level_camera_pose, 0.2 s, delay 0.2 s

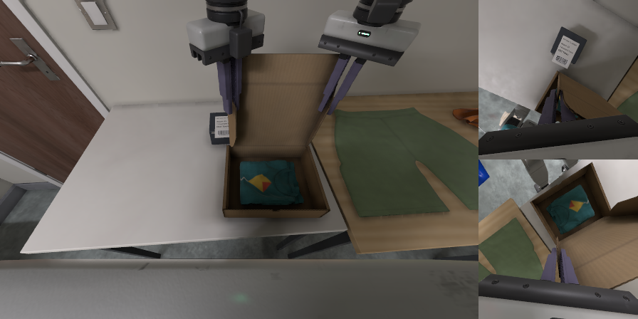R 215 241 331, 1 100 0, -78 0 62, 10. L -19 241 332, 0 100 0, 78 0 62, 10. Base. Head 0 54. Camera 488, 0 81 58, 100 0 0
R554560333501600500422500562010 L495560333500600500578500562010 B500500500 E500500

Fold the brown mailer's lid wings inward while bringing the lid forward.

R554560333500600500415500552020 L495560333500600500585500552020 E499499
